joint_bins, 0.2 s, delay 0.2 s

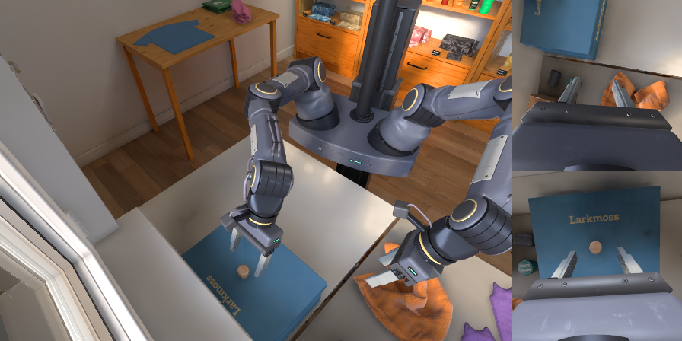R joints -9 78 59 32 -91 82 50, 726 -18 167, 38 -10 -92, -24 -97 0, 77. L joints 22 42 24 62 -9 69 -104, 617 247 201, 16 -45 -88, -96 11 -24, 60. Torso joints 503. Base. Camera 977 216 814, -55 -41 -72, -54 84 -6

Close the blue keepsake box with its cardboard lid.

149 110 141 170 129 136 144 178 128 128 128 128 128 128 128 140 128 128 128 128
